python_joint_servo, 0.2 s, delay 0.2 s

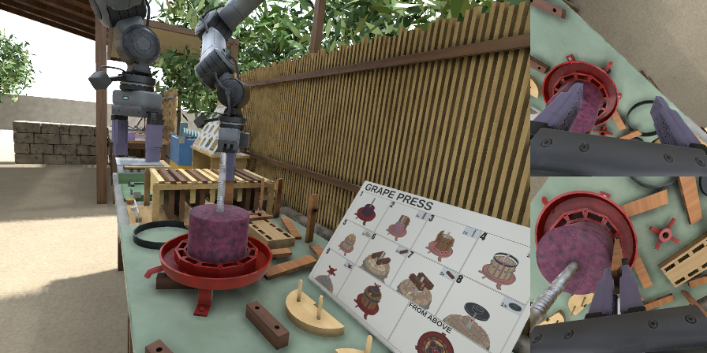R joints 48 23 -116 100 -52 -44 -9, 203 -94 250, 0 0 -100, -19 -98 0, 11. L joints 57 13 -98 77 -67 -27 21, 400 40 310, 0 0 -100, 77 -63 0, 94. Torso joints 785. Base. Camera 228 695 396, -15 -97 -18, -99 14 9
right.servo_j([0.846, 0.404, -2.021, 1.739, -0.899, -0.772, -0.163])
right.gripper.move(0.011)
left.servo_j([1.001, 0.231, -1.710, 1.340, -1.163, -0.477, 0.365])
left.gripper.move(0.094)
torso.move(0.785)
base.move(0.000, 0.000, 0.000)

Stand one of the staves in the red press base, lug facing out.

right.servo_j([0.843, 0.406, -2.025, 1.731, -0.884, -0.769, -0.175])
right.gripper.move(0.000)
